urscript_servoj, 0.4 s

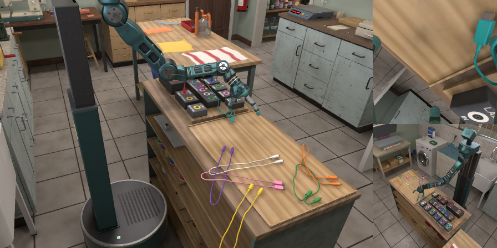R joints 16 33 64 -41 -59 -105, 635 -232 948, 35 -13 -93, -22 95 -21, 148, tips 0 -84 153, 73 42 152, -73 42 152. Torso joints 783. Base. Camera -180 -1329 1717, 34 77 -54, 92 -40 1
servoj([0.2873, 0.5707, 1.1247, -0.7208, -1.0271, -1.8354])
rq_move(0)
set_thumb([0.000, -0.084, 0.153])
set_index([0.073, 0.042, 0.152])
set_middle([-0.073, 0.042, 0.152])
set_torso([0.783])
set_base([0.000, 0.000, 0.0000])

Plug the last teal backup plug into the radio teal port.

servoj([0.2416, 0.5452, 1.2175, -0.7208, -1.1072, -1.8475])
set_thumb([0.000, -0.084, 0.152])
set_index([0.073, 0.043, 0.152])
